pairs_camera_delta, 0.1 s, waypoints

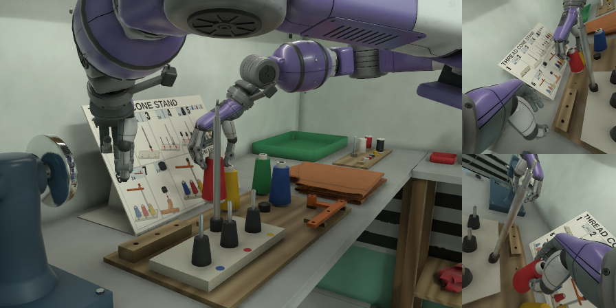R -37 17 921, -1 98 22, -97 5 -26, 36, tips 15 21 124, 24 72 125, 6 72 125, -10 41 59. L -180 26 706, -1 98 21, 26 21 -94, 35, tips 15 -22 124, 24 -72 125, 6 -72 125, -10 -40 66. Base. Camera 360, 1 -98 -21

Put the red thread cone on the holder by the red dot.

R: position x=+26 y=-26 z=-30 rotation rx=+0.0 ry=+0.0 rz=-0.1 grip=-15 thumb thumb_x=+1 thumb_y=+10 thumb_z=-2 index index_x=+0 index_y=-6 index_z=-1 middle middle_x=+0 middle_y=-4 middle_z=-1 ring ring_x=+0 ring_y=+1 ring_z=-1 | L: position x=+0 y=+1 z=+0 rotation rx=+0.3 ry=-0.2 rz=+0.2 thumb thumb_x=+0 thumb_y=+0 thumb_z=+0 index index_x=+0 index_y=+0 index_z=+0 middle middle_x=+0 middle_y=+0 middle_z=+0 ring ring_x=+0 ring_y=+0 ring_z=+1 | base forward=+0 left=+0 turn_left=+0.0
